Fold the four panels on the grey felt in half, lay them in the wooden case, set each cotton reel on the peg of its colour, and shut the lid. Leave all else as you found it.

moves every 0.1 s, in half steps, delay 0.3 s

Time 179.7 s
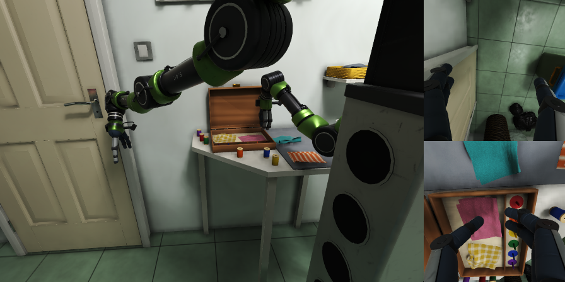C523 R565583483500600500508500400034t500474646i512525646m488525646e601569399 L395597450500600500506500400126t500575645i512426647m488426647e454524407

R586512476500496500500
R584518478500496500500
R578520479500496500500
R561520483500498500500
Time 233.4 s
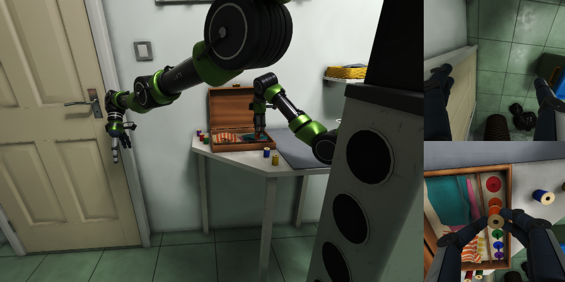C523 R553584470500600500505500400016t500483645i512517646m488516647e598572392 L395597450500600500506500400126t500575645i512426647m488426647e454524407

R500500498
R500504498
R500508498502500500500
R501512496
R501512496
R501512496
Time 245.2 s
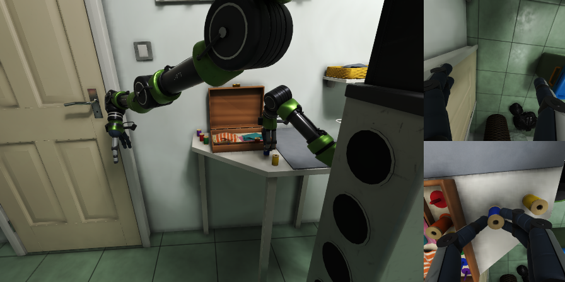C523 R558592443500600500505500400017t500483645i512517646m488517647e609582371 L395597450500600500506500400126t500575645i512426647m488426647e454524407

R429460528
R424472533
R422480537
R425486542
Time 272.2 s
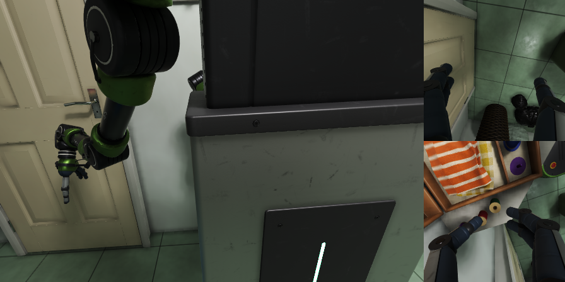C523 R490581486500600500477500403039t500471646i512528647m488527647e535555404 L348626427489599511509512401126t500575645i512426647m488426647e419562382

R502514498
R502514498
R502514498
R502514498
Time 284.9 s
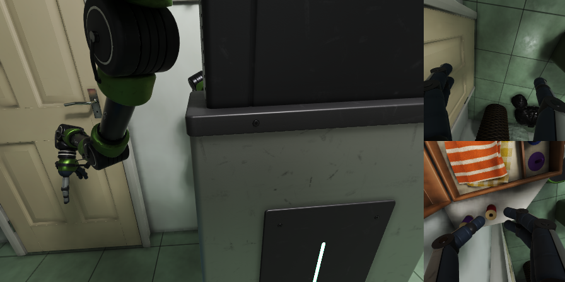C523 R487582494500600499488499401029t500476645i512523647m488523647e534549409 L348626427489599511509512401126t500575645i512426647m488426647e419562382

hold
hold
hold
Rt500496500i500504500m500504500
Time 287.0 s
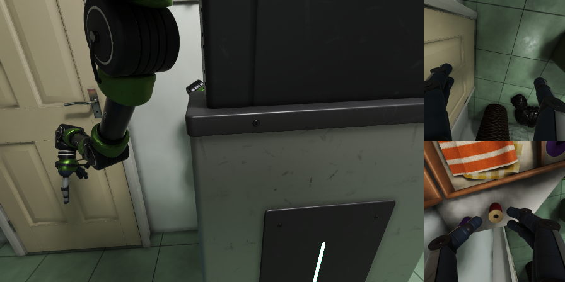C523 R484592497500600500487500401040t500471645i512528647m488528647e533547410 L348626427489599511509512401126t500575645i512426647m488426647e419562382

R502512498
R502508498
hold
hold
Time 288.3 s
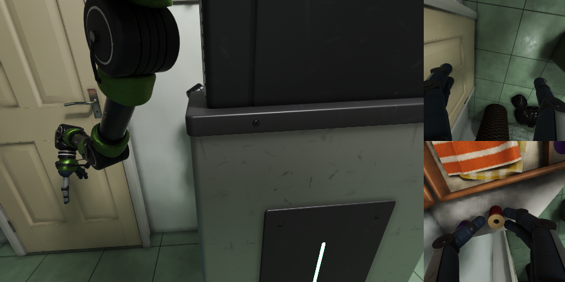C523 R484595497500600500487500401027t500478645i512522646m488522647e533548410 L348626427489599511509512401126t500575645i512426647m488426647e419562382

Rt500501500i500495500m500495500
Rt500504498i500497499m500497499
Rt500509496i500494497m500494497
Rt500514494i500492496m500491496
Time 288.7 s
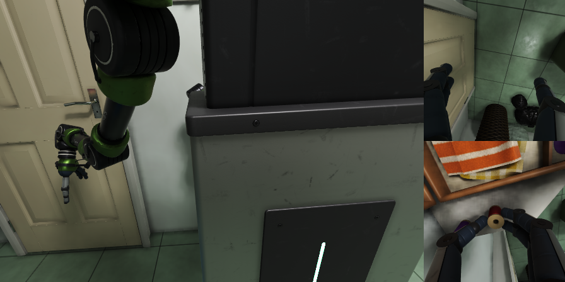C523 R484595497500600500487500401019t500482646i512518647m488518647e533548410 L348626427489599511509512401126t500575645i512426647m488426647e419562382

hold
R503498496t500512496i500491498
Ri500491497m500490496
hold
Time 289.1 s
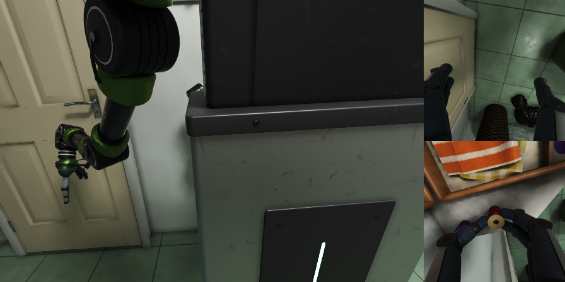C523 R484595497500600500487500401017t500483644i512517646m488517646e533548410 L348626427489599511509512401126t500575645i512426647m488426647e419562382

hold
hold
hold
hold
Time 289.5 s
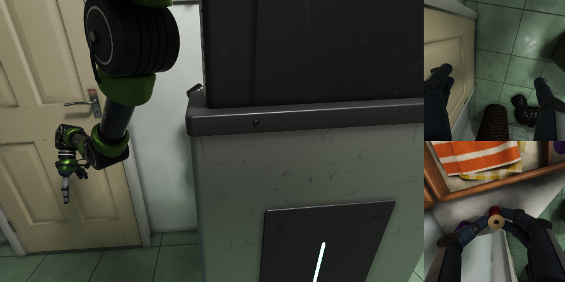C523 R484596497500600500487500401016t500484645i512517646m488517646e533548409 L348626427489599511509512401126t500575645i512426647m488426647e419562382

R502488498
R502478498
R502462498
R505450497
R511438494
R522430487500500498500
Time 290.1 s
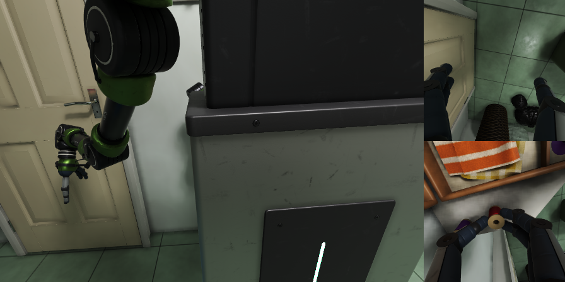C523 R484594497499600500487500401016t500483645i512517646m488517646e533548409 L348626427489599511509512401126t500575645i512426647m488426647e419562382

R545434480
R571442472
R592460467500500500500
R605476463
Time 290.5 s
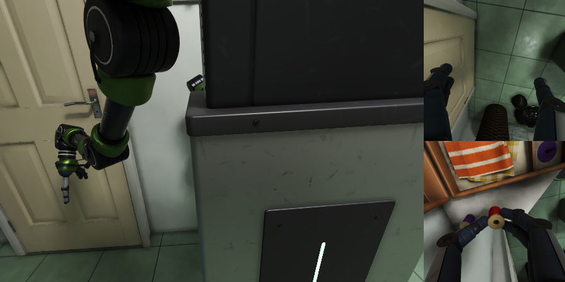C523 R486584496500600500487500401016t500483645i512517646m488517646e533547410 L348626427489599511509512401126t500575645i512426647m488426647e419562382

R609488461
R611494462
R610496464
R610498466
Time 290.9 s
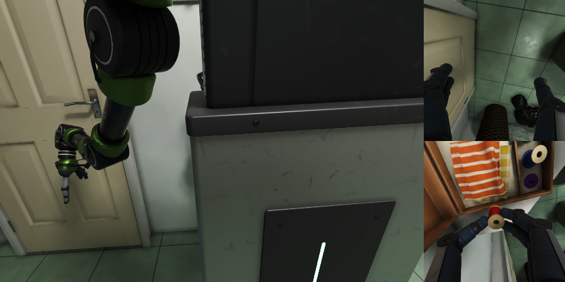C523 R500578491500600500487500401016t500483645i512517646m488517646e539555407 L348626427489599511509512401126t500575645i512426647m488426647e419562382

R610498466
R610498466
R610498466
R612498466
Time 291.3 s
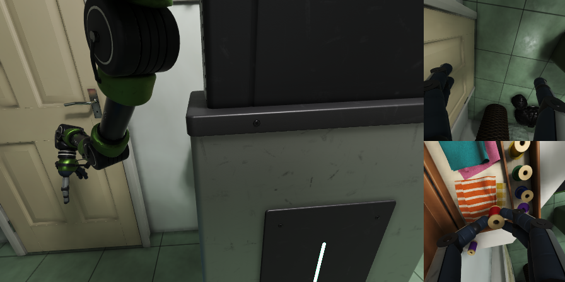C523 R517577486500600501487501401016t500483645i512517646m488517646e549564402 L348626426489599511509512401126t500575645i512426647m488426647e419562382

R610498464
R610498464500498500500
R605500463
R598504466
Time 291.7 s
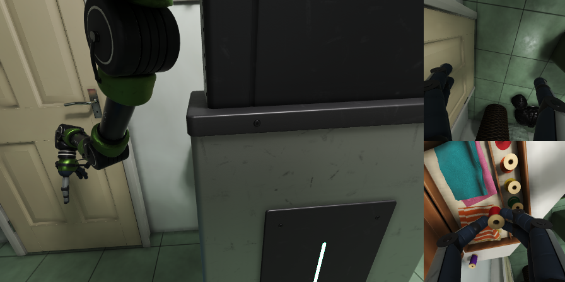C523 R535577480500600500487500401016t500483645i512517646m488517646e558570397 L348626426489599511509512401126t500575645i512426647m488426647e419562382

R586512468
R575520471
R562526475
R552526477
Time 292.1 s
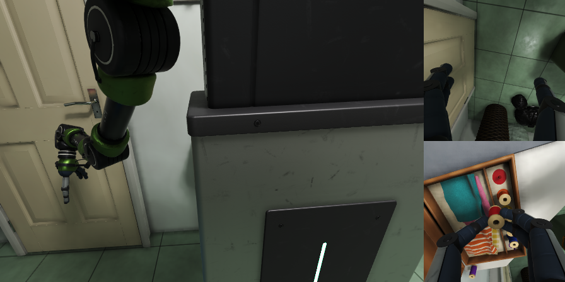C523 R552578475499600501488501401016t500483645i512517646m488517646e566575392 L348626426489599511509512401126t500575645i512426647m488426647e419562382

R541522482500498498500
R530516486
R520510491
hold
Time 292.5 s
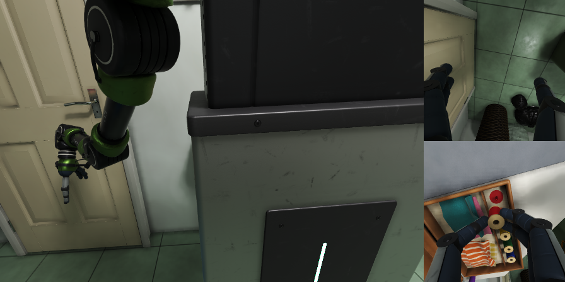C523 R561582471500600500488500401016t500483645i512517646m488517646e571578386 L348626426489599511509512401126t500575645i512426647m488426647e419562382

hold
R502500498
hold
hold
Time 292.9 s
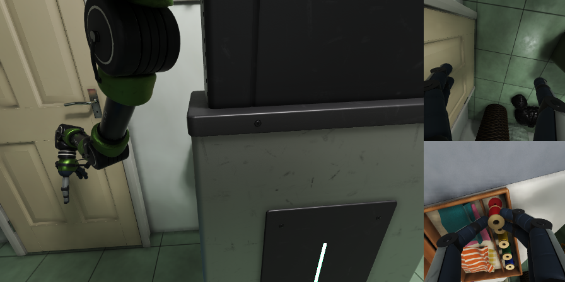C523 R564583470500600501489501401016t500483645i512517646m488517646e572579383 L348626427489599511509512401126t500575645i512426647m488426647e419562382

hold
hold
R500500498
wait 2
R502502498500500502500
R502506498
R502510498
R502512498
R502514498
R502514498
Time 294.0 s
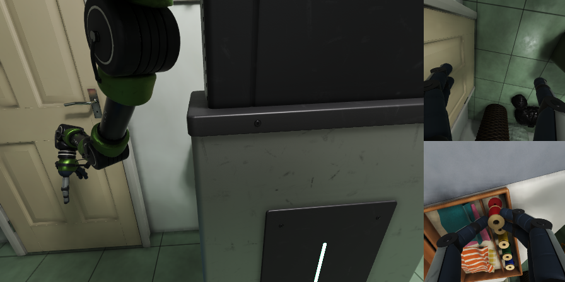C523 R564584470500600500489500401016t500483645i512517646m488517646e572579383 L348626426489599511509512401126t500575645i512426647m488426647e419562382

R502514498
R502514498
R502514498
R502514498
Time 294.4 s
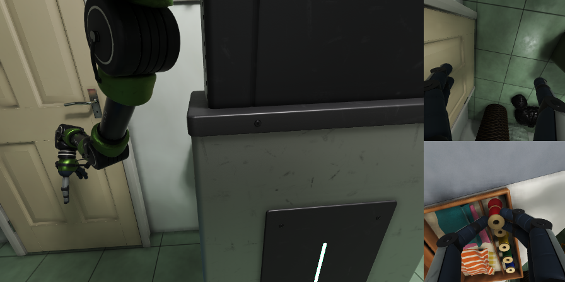C523 R564586470500600500489500401016t500483645i512517646m488517646e573580382 L348626426489599511509512401126t500575645i512426647m488426647e419562382

R502514498
R500514498
R500514498
R500516498
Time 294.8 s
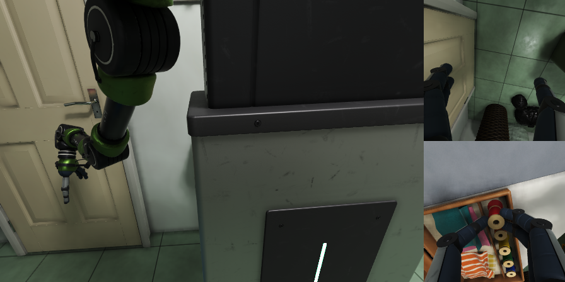C523 R564589470500600500489500401016t500483645i512517646m488517646e573580381 L348626426489599511509512401126t500575645i512426647m488426647e419562382

R502516498
R502514498
R502512498t500510497
R502510498t500506498i500494498m500493498
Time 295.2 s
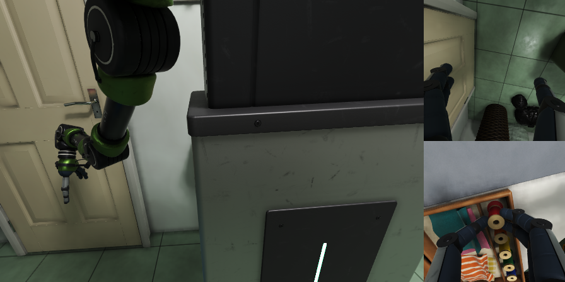C523 R564591470500600500489500401016t500483645i512517646m488517646e573581379 L348626426489599511509512401126t500575645i512426647m488426647e419562382

hold
Rt500507498
hold
Rt500509497i500493498m500492498
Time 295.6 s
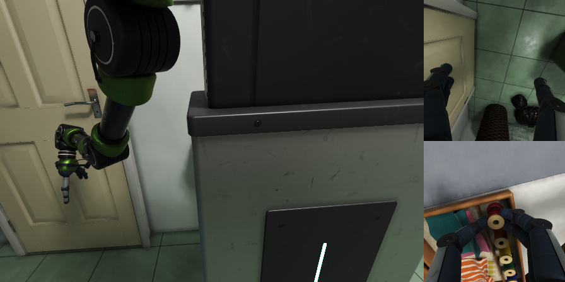C523 R564594470500600500489500401017t500483645i512517646m488517646e573581378 L348626427489599511509512401126t500575645i512426647m488426647e419562382

Rt500511496i500492497m500491497
Rt500512496i500491497
Rt500508497i500494498m500494498
Rt500501500i500499500m500499500
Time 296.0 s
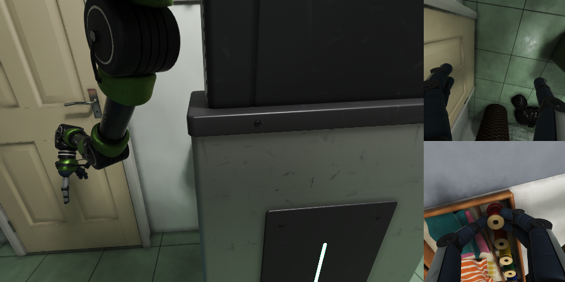C523 R565594470500600500489500401017t500483645i512517646m488517646e573581378 L348626426489599511509512401126t500575645i512426647m488426647e419562382

Rt500499500i500501500m500501500
Rt500497500i500503500m500502500
Rt500496500i500504500m500504500
hold
Rm500503500
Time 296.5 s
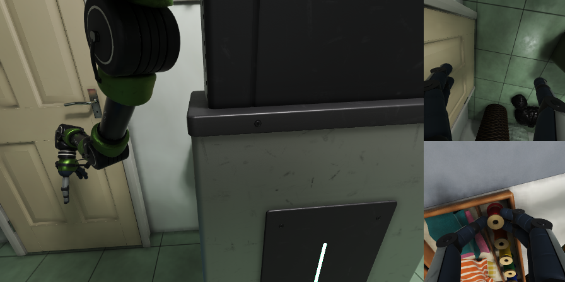C523 R564594470500600500489500401019t500482645i512518646m488517646e573581378 L348626426489599511509512401126t500575645i512426647m488426647e419562382

Rt500498500
hold
Ri500501500m500501500
hold
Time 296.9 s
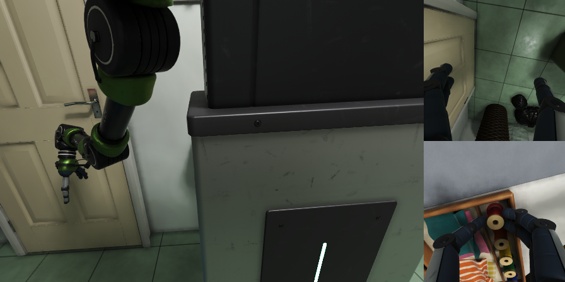C523 R564594470500600500489500401026t500478645i512521646m488521646e573581378 L348626427489599511509512401126t500575645i512426647m488426647e419562382

hold
R500488500
R500476500498500500500
R498456502
R493442503498502500500
R472438510500506500500
R451442517500508500500
R430454522500512500500
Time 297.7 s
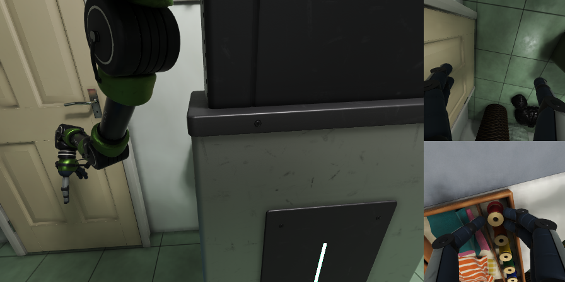C523 R564591470500600500489500401029t500476645i512522646m488522646e573581380 L348626426489599511509512401126t500575645i512426647m488426647e419562382

R417466526500514500500
R411476525500516500500
R409484525500518500500
R408490521500520500500
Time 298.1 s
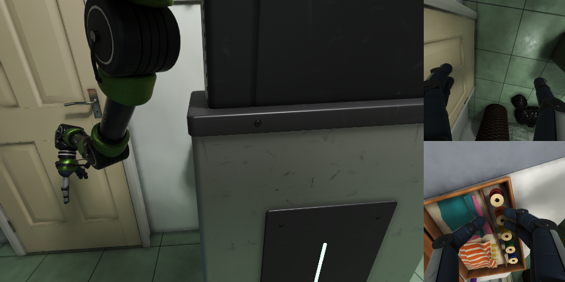C523 R558582472500600500485500401029t500476645i512522646m488522646e569577387 L348626426489599511509512401126t500575645i512426647m488426647e419562382

R408492519500520500500
R416494518502518500500
R427494516502516500500
R444498510502514502500
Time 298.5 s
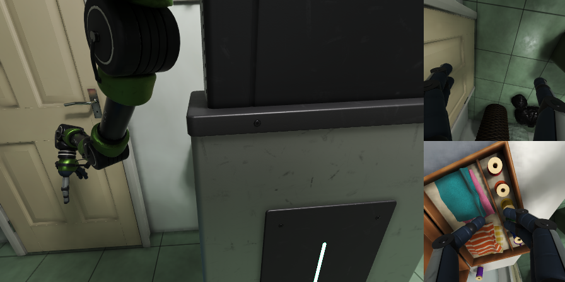C523 R545579476500600499477499403029t500476645i512522646m488522646e562573393 L348626427489599511509512401126t500575645i512426647m488426647e419562382

R459498506500510502500
R475498502
R490498501500504500500
hold
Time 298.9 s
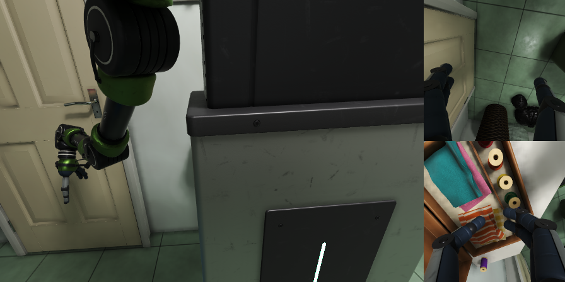C523 R530578480500600500466500406029t500476645i512522646m488522646e555569397 L348626427489599511509512401126t500575645i512426647m488426647e419562382

hold
hold
B500501500
B504509500
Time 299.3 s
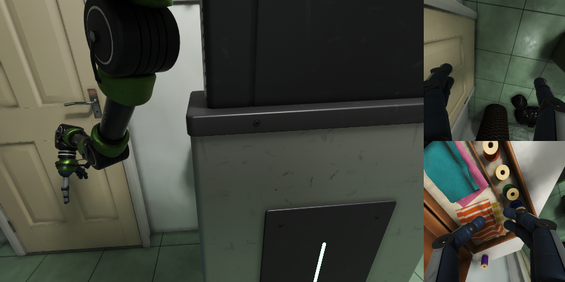C523 R527578480500600499463499407029t500476645i512522646m488522646e553568398 L348626427489599511509512401126t500575645i512426647m488426647e419562382

B510522500
B517536500
B520544500
B519542500
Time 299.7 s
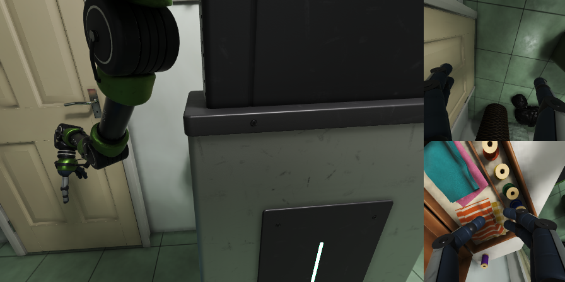C523 R526578481500600500463499407029t500476645i512522646m488522646e552568398 L347625427488599511509512401126t500575645i512426647m488426647e418562382

B514532500
B507515500
hold
hold
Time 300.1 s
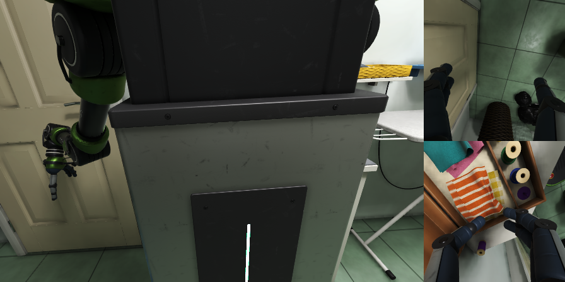C523 R507579488501600499463499407029t500476645i512522646m488522646e536568405 L328627434489599510509511401126t500575645i512426647m488426647e401562389

hold
R494500501
hold
hold
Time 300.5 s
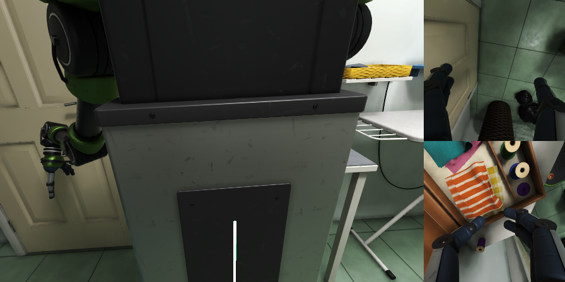C523 R507578488500600500463499407029t500476645i512522646m488522646e532568406 L328624434488599511509512401126t500575645i512426647m488426647e398563390

hold
hold
hold
hold
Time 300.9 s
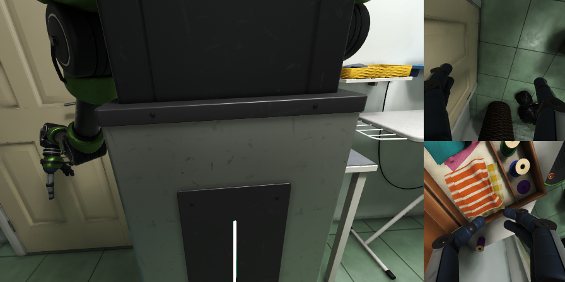C523 R505578489500600499463500407029t500476645i512522646m488522646e532568406 L327626435489599511509512401126t500575645i512426647m488426647e397562390

hold
hold
R494498497500502500500
R486498498500504500500
